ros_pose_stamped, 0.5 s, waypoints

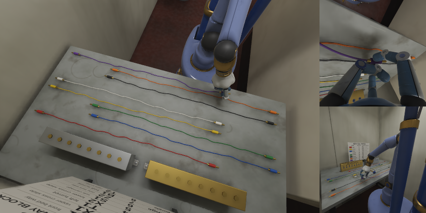R 316 112 43, 7 36 -93, 9 93 37, 20, tips 0 27 99, 11 2 131, -14 6 132. Base. Camera 706 -96 676, -34 -9 -94, -30 95 2
pose: {position: {x: 0.3156, y: 0.1125, z: 0.0433}, orientation: {x: 0.052, y: 0.981, z: 0.185, w: 0.026}}
gripper: {position: 0.0199}
thumb: {thumb_x: 0.0000, thumb_y: 0.0272, thumb_z: 0.0989}
index: {index_x: 0.0115, index_y: 0.0021, index_z: 0.1308}
middle: {middle_x: -0.0138, middle_y: 0.0060, middle_z: 0.1319}
base: {forward: 0.0000, left: 0.0000, turn_left: 0.000}

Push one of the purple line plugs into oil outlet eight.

pose: {position: {x: 0.4218, y: 0.0409, z: 0.0533}, orientation: {x: 0.292, y: 0.938, z: 0.146, w: 0.114}}
gripper: {position: 0.0061}
thumb: {thumb_x: 0.0000, thumb_y: 0.0274, thumb_z: 0.0990}
index: {index_x: 0.0016, index_y: 0.0032, index_z: 0.1250}
middle: {middle_x: -0.0037, middle_y: 0.0026, middle_z: 0.1257}
base: {forward: 0.0003, left: -0.0003, turn_left: 0.000}
